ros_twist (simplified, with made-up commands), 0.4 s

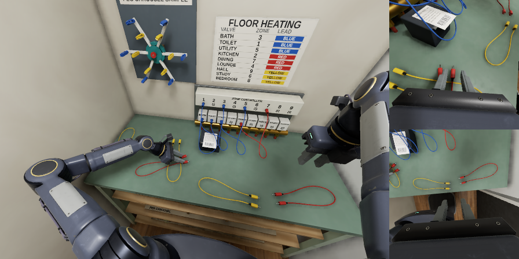R 346 -258 363, 15 0 -99, -1 -100 0, 32. L 506 169 55, 27 -66 -70, -92 -38 1, 32. Base. Camera 54 16 708, 72 13 -69, 18 -98 0

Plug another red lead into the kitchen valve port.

right_twist: {linear: {x: -0.001, y: -0.001, z: 0.000}, angular: {x: 0.00, y: 0.00, z: 0.00}}
right_gripper: {position: 0.032}
left_twist: {linear: {x: 0.007, y: -0.019, z: -0.037}, angular: {x: 0.00, y: -0.02, z: 0.00}}
left_gripper: {position: 0.032}
cmd_vel: {linear: {x: 0.000, y: 0.000}, angular: {z: 0.000}}
